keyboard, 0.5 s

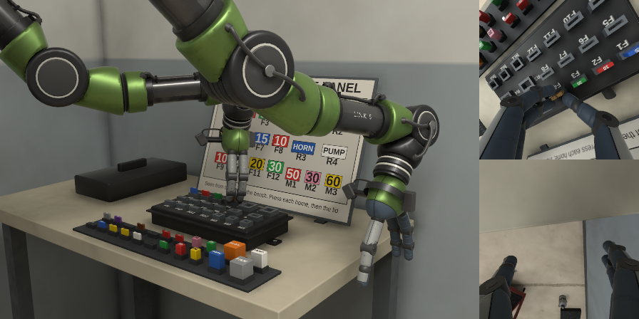R 239 371 844, 0 100 0, 66 0 75, 126, tips 0 -75 146, 12 74 147, -12 74 147. L -17 314 1072, -5 97 -22, -19 21 96, 10, tips 0 13 145, 12 -14 146, -12 -12 146. Base. Camera 376, 0 22 98, 100 1 0

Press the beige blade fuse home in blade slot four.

L> thumb 0 -4 -1
